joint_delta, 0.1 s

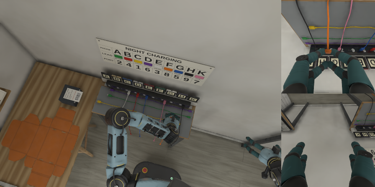R joints 26 76 22 132 -92 109 128, 391 -350 1229, 57 0 -82, 0 100 0, 112, tips 19 -66 131, 19 66 131, -19 66 131, -19 -66 131. L joints 113 22 -125 122 52 -66 24, 477 58 979, 62 0 -78, 0 100 0, 9, tips 18 13 130, 19 -13 131, -19 -5 130, -19 5 130. Torso joints 741. Base. Camera 150 156 2227, 32 9 -94, 27 -96 0

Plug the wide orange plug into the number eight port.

R501500499500501499500500t500500500i500500500m500500500r500500500 L407454445420303482593491t500477488i502535477m500531478r500469478 B500500500
